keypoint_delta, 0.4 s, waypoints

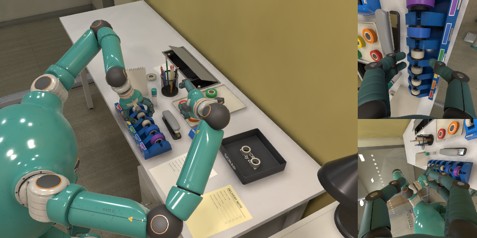R 13 672 840, -35 39 85, 13 92 -37, 48, tips 0 -33 145, 12 32 147, -12 32 146. L -148 894 987, 29 94 17, -84 34 -43, 46, tips 0 32 145, 12 -31 146, -12 -31 146. Base. Camera 985, 0 68 74, 100 0 0

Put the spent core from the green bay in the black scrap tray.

R500500500t500500500i500500500m500500500 L500502503496502496504499500t500500501i500500501m500500501 B500500500
